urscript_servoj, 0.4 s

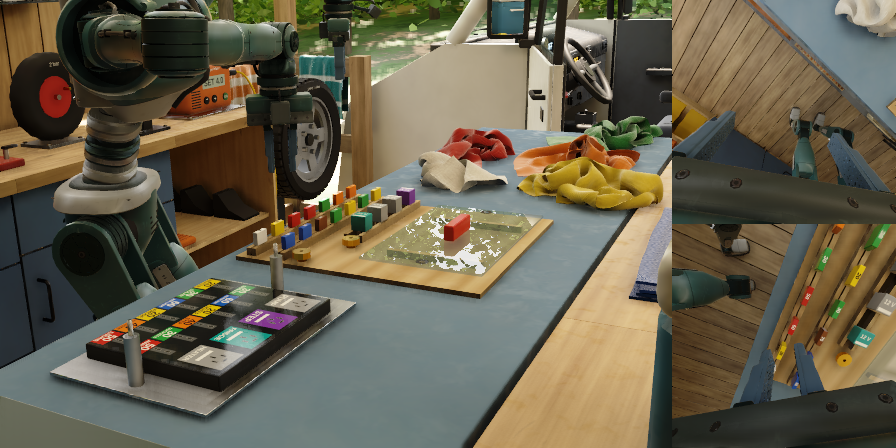R joints 94 61 -97 135 -91 87 -25, 321 -210 134, 0 -1 -100, 99 15 0, 25. L joints -30 126 30 110 117 -76 34, 411 325 234, 0 0 -100, 0 -100 0, 110. Torso joints 438. Base. Camera 467 -1590 435, -4 96 -29, 100 3 -3
servoj([1.6426, 1.0634, -1.6924, 2.3500, -1.5873, 1.5111, -0.4387]) # right
rq_move(197) # right
servoj([-0.5224, 2.1908, 0.5188, 1.9133, 2.0495, -1.3199, 0.5975]) # left
rq_move(0) # left
set_torso([0.438])
set_base([0.000, 0.000, 0.0000])

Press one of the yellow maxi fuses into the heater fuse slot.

servoj([1.6021, 1.1616, -1.7665, 2.3643, -1.6880, 1.4481, -0.2166]) # right
set_base([0.000, 0.000, -0.0001])
